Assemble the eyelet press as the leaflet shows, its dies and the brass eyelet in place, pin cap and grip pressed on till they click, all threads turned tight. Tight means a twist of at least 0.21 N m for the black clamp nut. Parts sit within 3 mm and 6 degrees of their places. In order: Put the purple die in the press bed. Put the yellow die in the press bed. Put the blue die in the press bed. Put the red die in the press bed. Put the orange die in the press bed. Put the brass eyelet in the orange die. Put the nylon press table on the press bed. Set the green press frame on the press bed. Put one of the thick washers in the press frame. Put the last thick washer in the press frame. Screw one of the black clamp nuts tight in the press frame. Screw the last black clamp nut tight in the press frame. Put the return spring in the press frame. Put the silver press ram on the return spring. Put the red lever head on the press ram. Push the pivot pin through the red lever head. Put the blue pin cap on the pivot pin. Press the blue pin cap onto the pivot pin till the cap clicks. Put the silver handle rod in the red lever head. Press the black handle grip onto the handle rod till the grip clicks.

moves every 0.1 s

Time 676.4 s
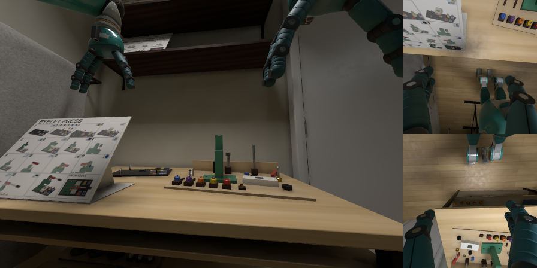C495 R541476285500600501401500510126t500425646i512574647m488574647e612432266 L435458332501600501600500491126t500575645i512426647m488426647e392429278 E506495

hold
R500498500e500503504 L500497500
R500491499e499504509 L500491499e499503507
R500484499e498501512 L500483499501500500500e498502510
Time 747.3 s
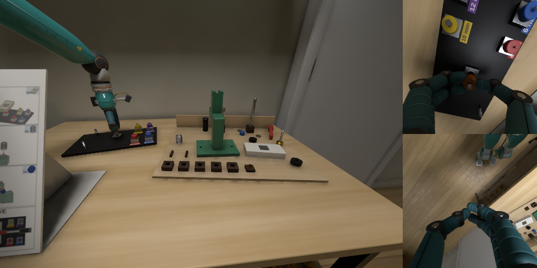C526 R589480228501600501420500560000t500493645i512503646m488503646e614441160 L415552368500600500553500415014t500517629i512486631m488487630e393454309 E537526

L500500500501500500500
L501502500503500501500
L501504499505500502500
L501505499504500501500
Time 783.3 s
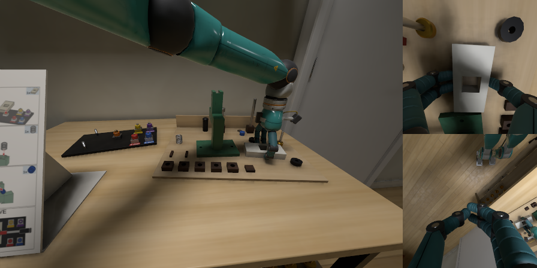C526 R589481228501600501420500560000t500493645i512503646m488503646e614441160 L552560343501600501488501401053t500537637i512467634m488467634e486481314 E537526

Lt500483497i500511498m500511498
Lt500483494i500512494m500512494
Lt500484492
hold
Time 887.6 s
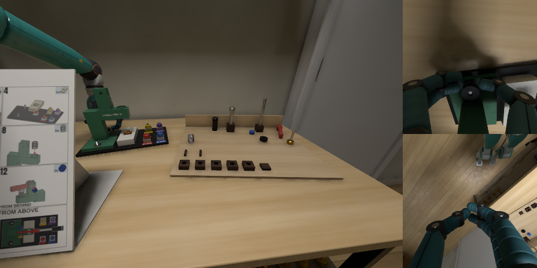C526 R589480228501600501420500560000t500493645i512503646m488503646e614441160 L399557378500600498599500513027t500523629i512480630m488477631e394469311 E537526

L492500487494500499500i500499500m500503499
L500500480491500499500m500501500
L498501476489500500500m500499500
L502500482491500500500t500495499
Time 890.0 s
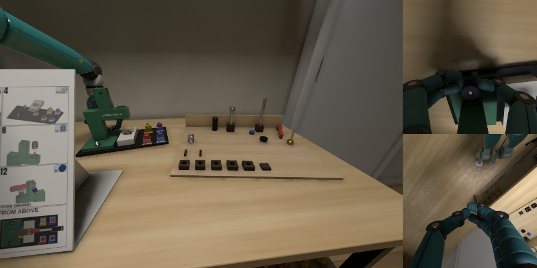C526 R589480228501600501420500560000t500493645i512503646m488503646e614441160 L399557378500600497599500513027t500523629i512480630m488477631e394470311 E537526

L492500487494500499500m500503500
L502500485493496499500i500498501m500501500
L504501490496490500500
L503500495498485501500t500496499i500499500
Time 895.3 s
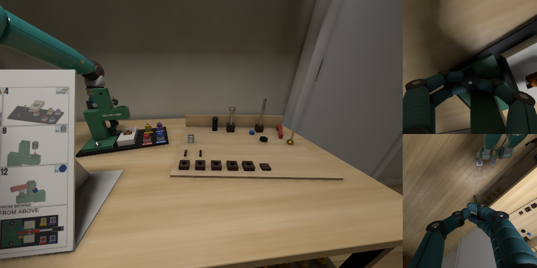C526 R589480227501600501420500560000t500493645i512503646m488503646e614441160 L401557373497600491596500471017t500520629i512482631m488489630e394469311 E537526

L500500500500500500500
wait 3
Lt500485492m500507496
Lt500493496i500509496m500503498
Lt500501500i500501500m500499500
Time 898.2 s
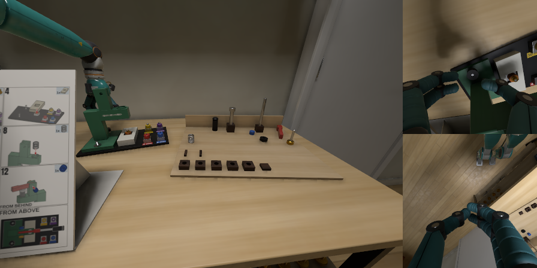C526 R589480227501600501420500560000t500493645i512503646m488503646e614441160 L400542381498600491598500482036t500527630i512474630m488474631e397466313 E537526

L493484525
L494488521
L495491515
L497494508
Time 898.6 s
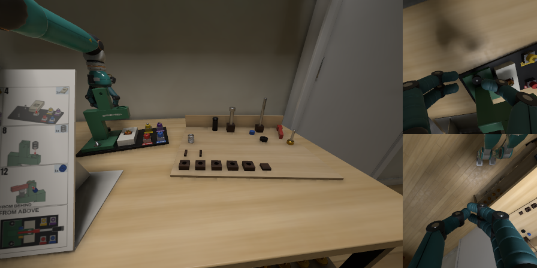C526 R589480227501600501420500560000t500493645i512503646m488503646e614441160 L397536389499600491598499482036t500527630i512474630m488474631e413471322 E537526

Le519503506
hold
hold
hold
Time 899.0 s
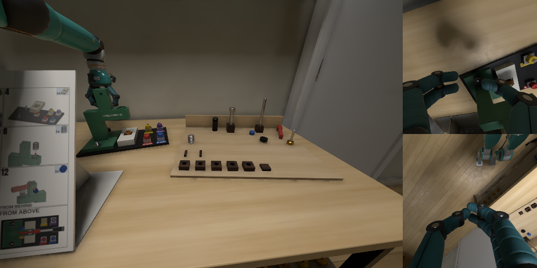C526 R589481227501600501420500560000t500493645i512503646m488503646e614441160 L397536390498600491598500482036t500527630i512474630m488474631e418472323 E537526

hold
B501499500
B505495500
B511488500
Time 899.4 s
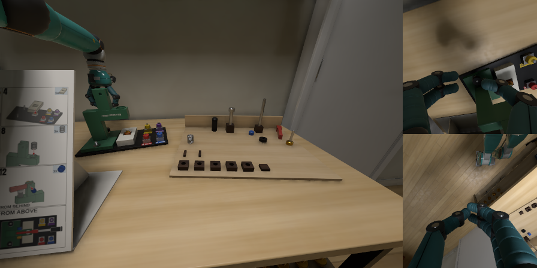C526 R589480227501600501420500560000t500493645i512503646m488503646e614441160 L397536390498600491598500482036t500527630i512474630m488474631e418473323 E537526

B518479500
B524473500
B526472500
B523474501
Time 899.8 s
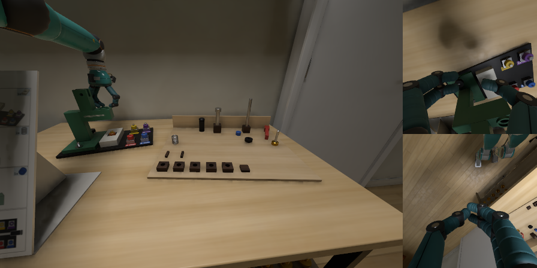C526 R589481227500600501420500560000t500493645i512503646m488503646e611441160 L397535390498600491598500482036t500527630i512474630m488474631e415472323 E537526

B518480501
B511488500
hold
hold
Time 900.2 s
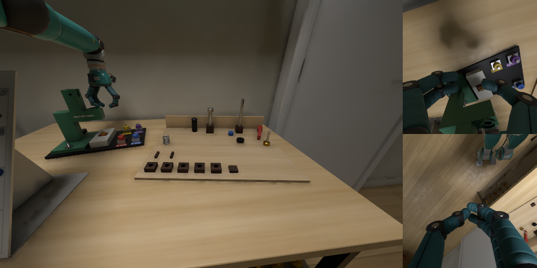C526 R589481228500600501420500560000t500493645i512503646m488503646e613441160 L397535390498600491598501482036t500527630i512474630m488474631e417472323 E537526

hold
hold
hold
hold
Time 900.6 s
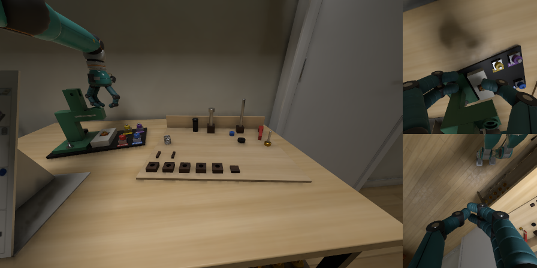C526 R589481227501600501420500560000t500493645i512503646m488503646e613441160 L397535390498600491598500482036t500527630i512474630m488474631e418472323 E537526

hold
L500500500
hold
hold
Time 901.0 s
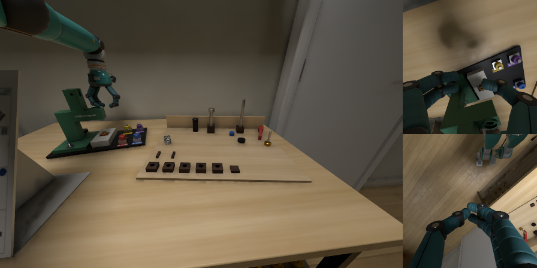C526 R589481227501600501420500560000t500493645i512503646m488503646e614441160 L397536390498600491598500482036t500527630i512474630m488474631e418472323 E537526

L507501499500496500500t500501500i500499500m500498500
L515501497501492500500
L523501494501488501500
L535502491501481501500
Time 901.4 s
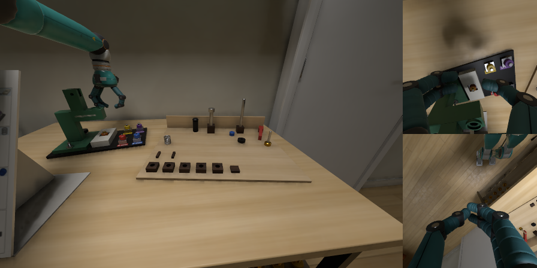C526 R589481227501600501420500560000t500493645i512503646m488503646e614441160 L405536388498600492600502496038t500528630i512473630m488472631e408469319 E537526

L547503490502475500500
L554503488502471500500
L559503486502468501500
L561503486502467501500
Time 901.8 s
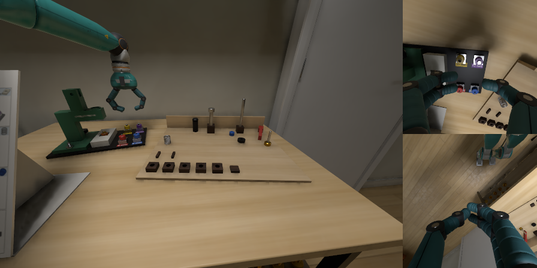C526 R589481227501600501420500560000t500493645i512503646m488503646e614441160 L429537383500600495592502539038t500528630i512473630m488472631e403465317 E537526

L562504487502466500500
L561504487501466499500
L561504486501466499500
L560504486501467500500
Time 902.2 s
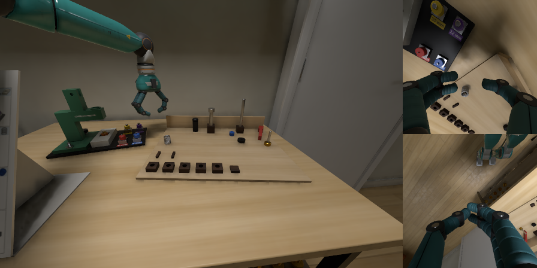C526 R589481227501600501420500560000t500493645i512503646m488503646e614441160 L455539377503600498562500578038t500528630i512473630m488472631e408466320 E537526

L560504487501466499500
L561504487501466499500
L561504487501467499500
L561504487501467499500
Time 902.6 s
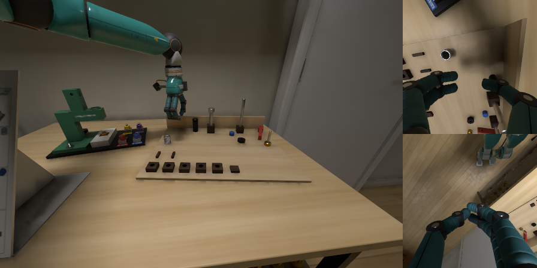C526 R589481227501600501420500560000t500493645i512503646m488503646e614441160 L481541372504600501517498598038t500528630i512473630m488472631e420470324 E537526

L561503486500466498500
L561503486500466498500
L560504487500467498500
L560506488500468498500
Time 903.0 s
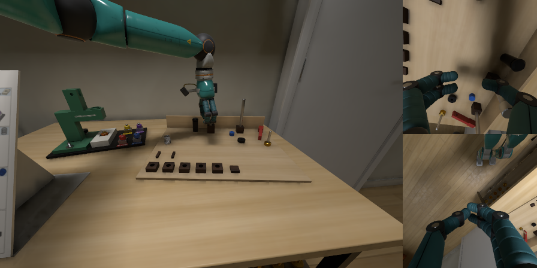C526 R589481227501600501420500560000t500493645i512503646m488503646e614441160 L508542366506600503468499595038t500528630i512473630m488472631e438474327 E537526

L560508488500471497500
L555514490501479498500
L547520494501489499500
L538521497500495499500
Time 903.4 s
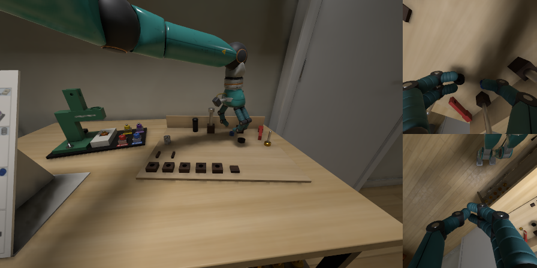C526 R589481227501600501420500560000t500493645i512503646m488503646e614441160 L530549363508600505445500583038t500528630i512473630m488472631e459479325 E537526

L529519498
L520513499
L512508499
L505504500
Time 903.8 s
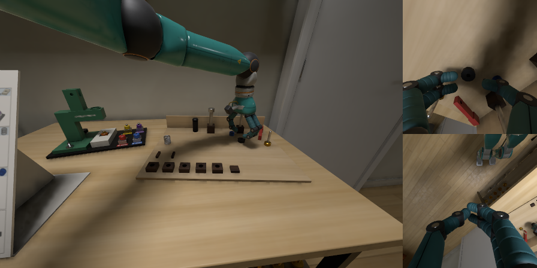C526 R589481227501600501420500560000t500493645i512503646m488503646e614441160 L538554362508600505444500583038t500528630i512473630m488472631e471483321 E537526

hold
hold
hold
hold
L500504500501501500500
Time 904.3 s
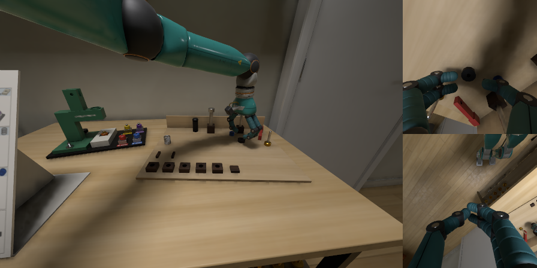C526 R589481227501600501420500560000t500493645i512503646m488503646e614441160 L538554362508600505444500583038t500528630i512473630m488472631e471483320 E537526

L501508500
L501513500
L501515500501500500500
L501513500
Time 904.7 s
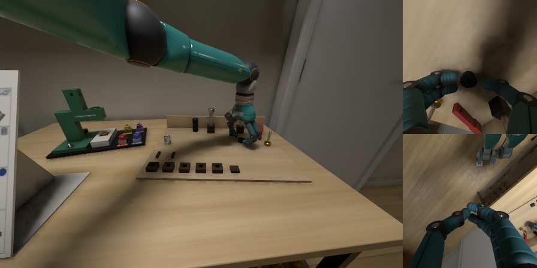C526 R589481227501600501420500560000t500493645i512503646m488503646e614441160 L539560362508599506445499583038t500528630i512473630m488472631e472486319 E537526

L501508501
hold
hold
hold
Lt500491500i500508500m500509500
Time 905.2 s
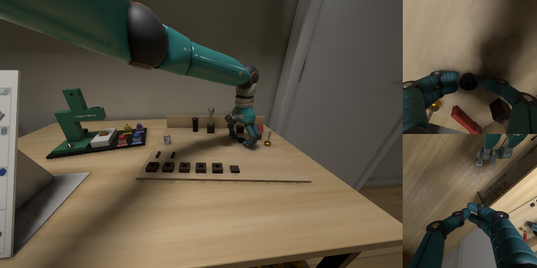C526 R589481227501600501420500560000t500493645i512503646m488503646e614441160 L539561363508599507445499583038t500528630i512473630m488472631e473487319 E537526

Lt500498500i500501500m500501500
Lt500496499i500502500m500503499
Lt500498500i500505500m500506500
Lt500493500i500505500m500505500
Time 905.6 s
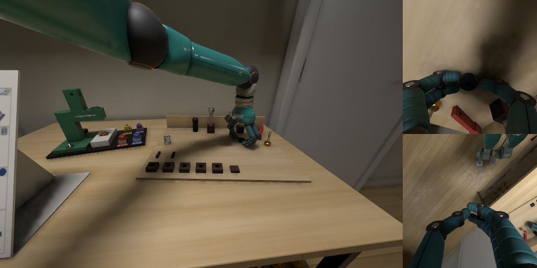C526 R589481227501600501420500560000t500493645i512503646m488503646e614441160 L539561363508599507445499583029t500523629i512477630m488477631e473487319 E537526

Lt500498500i500505500m500505500
Lt500497500i500505500m500505500
Lt500501499i500502499m500502499
Lt500497498i500504498m500503498
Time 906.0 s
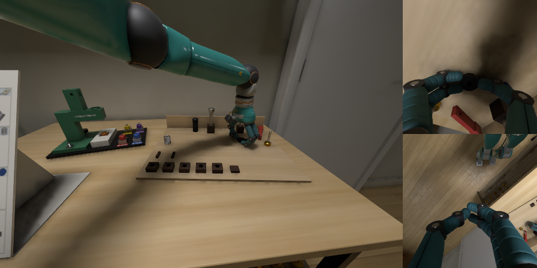C526 R589481227501600501420500560000t500493645i512503646m488503646e614441160 L539561363508599507445499583022t500521630i512481631m488482631e473487319 E537526

Lt500494496i500505497m500505497
Lm500504498
Lt500493497i500507498m500506498
hold
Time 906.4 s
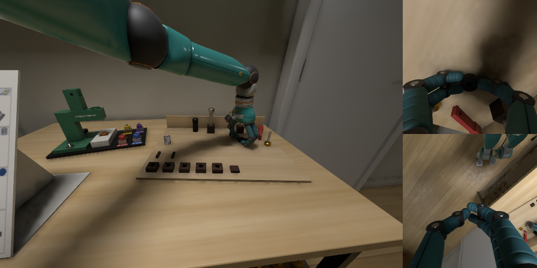C526 R589481227501600501420500560000t500493645i512503646m488503646e614441160 L539561363508599507445499583020t500520628i512481630m488483630e473487319 E537526

hold
L500494500i500507497
L500487500
L500477500
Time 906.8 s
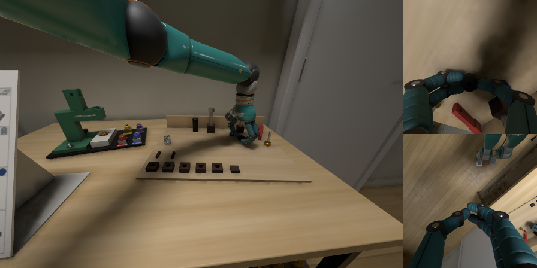C526 R589481227501600501420500560000t500493645i512503646m488503646e614441160 L539559363508599507445499583020t500520629i512482630m488484630e472485319 E537526

L500470500
L500467500
L500470500
L500478500
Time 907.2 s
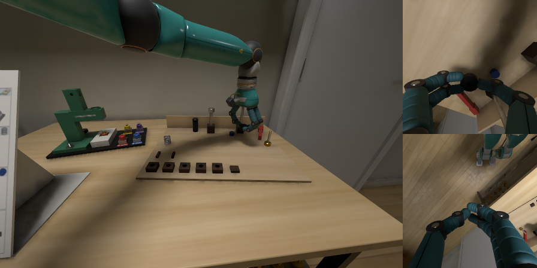C526 R589481227501600501420500560000t500493645i512503646m488503646e614441160 L539546362508599507445499583020t500520629i512482630m488484630e469479322 E537526

L500487500
L500494500
hold
hold
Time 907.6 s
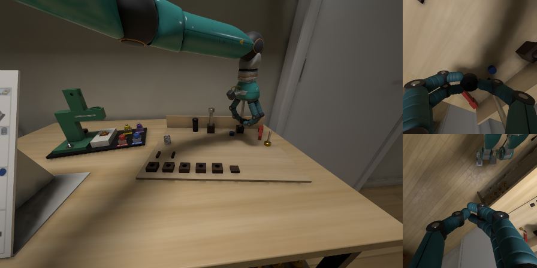C526 R589481227501600501420500560000t500493645i512503646m488503646e614441160 L539542362508599507445499583020t500520629i512482630m488484630e469477322 E537526

hold
B498503504
B492509515
B486516527
L497499500500500499500 B482521533
